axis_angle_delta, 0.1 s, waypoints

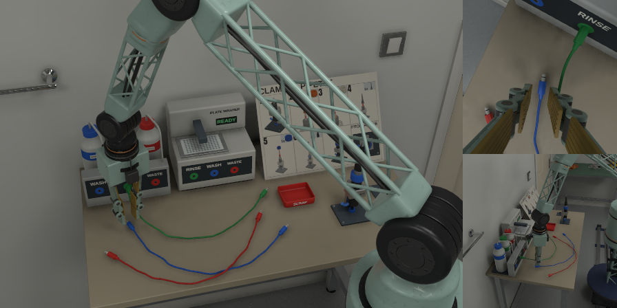R 564 -600 66, 3 -7 -100, -94 -35 0, 30. Camera 565 694 1230, -18 -78 -60, -97 23 0

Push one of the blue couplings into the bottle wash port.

position: -0.5 -0.1 -3.3; rotation: -0.61 -0.73 -0.31 1.0
